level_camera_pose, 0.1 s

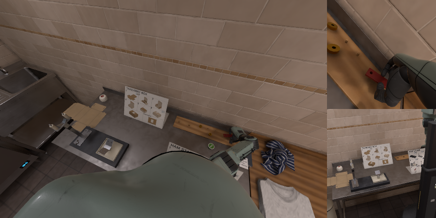R 583 898 382, 12 99 7, 16 -9 98, 11, tips 22 34 129, 24 75 131, 8 54 76, -13 51 68. Base. Head 24 53. Camera 928, 0 80 60, 100 0 0
R646725346512599507516491598011t500500500i500500500m500500500r500500500 B500500500 E500500

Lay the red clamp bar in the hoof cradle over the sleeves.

R645719345512599507516491598000t501514493i502485493r500499500
